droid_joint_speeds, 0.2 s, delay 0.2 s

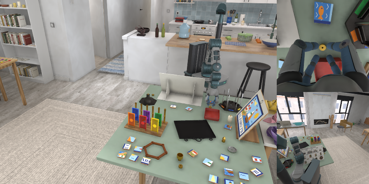R joints 62 -29 13 137 0 30 -27, 359 -294 853, 0 0 -100, 99 -12 0, 40, tips 0 -30 158, 29 0 158, 0 29 157, -29 0 158. Torso joints 586. Base. Camera 1449 -1685 1801, -77 45 -45, 50 86 0

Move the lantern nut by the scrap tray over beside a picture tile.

[0.00, 0.00, 0.00, 0.00, 0.00, 0.00, 0.00, 0.75, 0.000, 0.000, 0.000, 0.000, 0.000, 0.000, 0.000, 0.000, 0.000, 0.000, 0.000, 0.000, 0.000, 0.000, 0.000, 0.00]
